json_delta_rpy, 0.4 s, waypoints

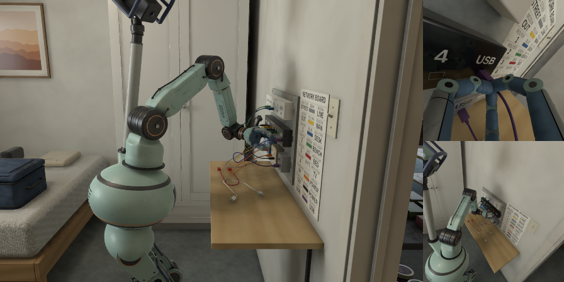R 515 -12 1031, 43 -90 -2, -90 -43 -1, 0, tips 0 -9 132, 8 0 135, -7 0 135. Base. Camera -144 -1226 1344, 29 93 -23, 96 -30 1

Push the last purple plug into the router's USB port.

{"arm": {"position": {"x": -2.0, "y": 0.7, "z": 0.3}, "rotation": {"roll": 0.0, "pitch": 0.0, "yaw": -0.1}, "grip": 0.01, "thumb": {"thumb_x": 0.0, "thumb_y": 5.9, "thumb_z": -5.9}, "index": {"index_x": -15.0, "index_y": -5.1, "index_z": -14.0}, "middle": {"middle_x": 15.0, "middle_y": -5.1, "middle_z": -13.9}}, "base": {"forward": -0.3, "left": 0.0, "turn_left": 0.0}}
